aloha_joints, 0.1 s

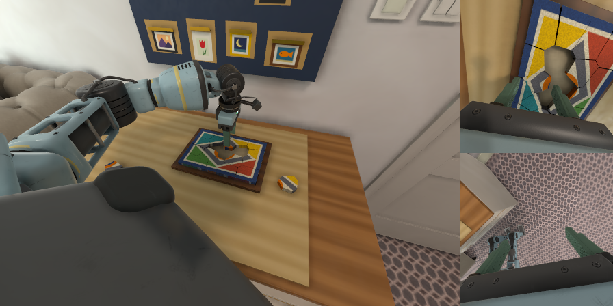R joints 39 122 11 108 126 -96 21, 376 -446 333, 0 0 -100, 0 -100 0, 110. L joints 107 57 -75 89 -99 92 -33, 558 390 60, 1 0 -100, -89 -45 -1, 63. Torso joints 335. Base. Head 43 46. Camera 197 55 477, 51 48 -71, 68 -73 0
[1.862, 1.002, -1.303, 1.545, -1.720, 1.600, -0.580, 0.58, 0.676, 2.123, 0.200, 1.878, 2.197, -1.683, 0.367, 1.00, 0.335, 0.000, 0.000, 0.000, 0.749, 0.796]

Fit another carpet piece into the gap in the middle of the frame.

[1.861, 1.060, -1.291, 1.608, -1.704, 1.613, -0.587, 0.56, 0.677, 2.124, 0.201, 1.879, 2.197, -1.683, 0.368, 1.00, 0.335, 0.000, 0.000, 0.000, 0.749, 0.796]
